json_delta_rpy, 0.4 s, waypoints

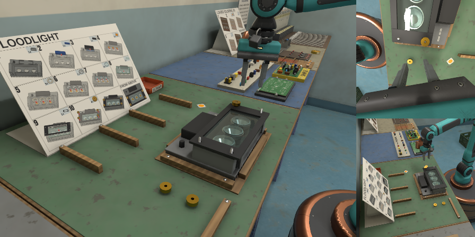R 476 268 142, 0 0 -100, 80 60 0, 40. Camera 86 911 388, 66 -59 -47, -65 -76 4

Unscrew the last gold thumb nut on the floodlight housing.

{"arm": {"position": {"x": 4.3, "y": 49.8, "z": -3.7}, "rotation": {"roll": 0.0, "pitch": 0.4, "yaw": -53.8}}}
